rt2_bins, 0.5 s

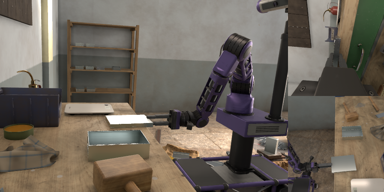R 552 148 9, 100 7 0, 0 0 -100, 17. Camera 838 1155 317, -24 -95 -19, -97 24 6

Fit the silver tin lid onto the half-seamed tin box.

0 137 130 162 128 128 128 255
